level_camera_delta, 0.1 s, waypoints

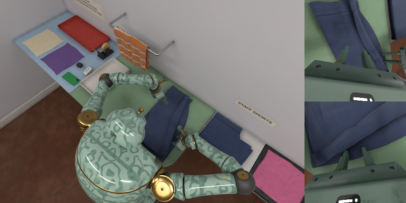R 142 1112 368, -37 88 30, 65 1 76, 40. L 78 1015 608, 47 88 -10, 30 -26 -92, 40. Base. Camera 1129, 0 86 51, 100 1 0

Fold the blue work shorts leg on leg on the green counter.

R500501500500500500501 L520505519491484490500 B500499500
